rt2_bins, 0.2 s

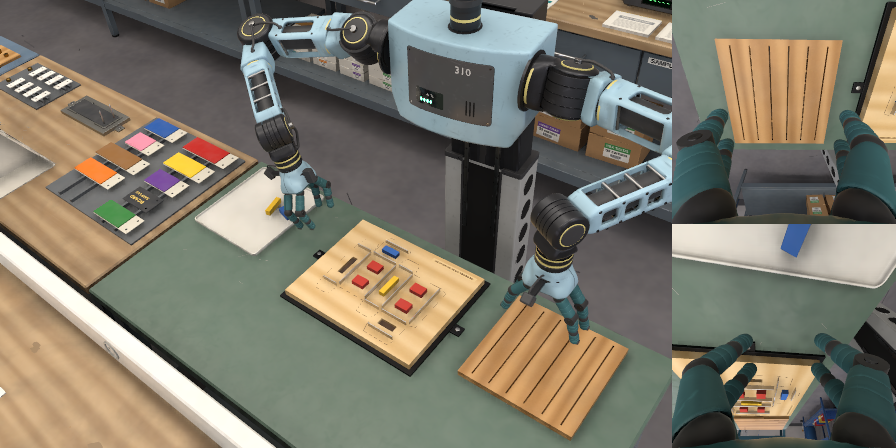R 334 -229 66, -4 32 -95, -100 -6 2, 63, tips 18 -40 132, 19 39 131, -19 39 131, -19 -40 131. L 414 356 152, 0 -1 -100, -8 -100 1, 112, tips 18 66 131, 19 -66 131, -19 -66 131, -19 66 131. Base. Camera 1202 594 1124, -55 -48 -68, -58 81 -10

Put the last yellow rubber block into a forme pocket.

0 125 93 128 131 127 132 110 128 128 128 128 128 128 128 128 128 128 128 128 128 128 128 128 128 128 0 128 128 128 128 128 128 128 128 128 128 128 128 128 128 128
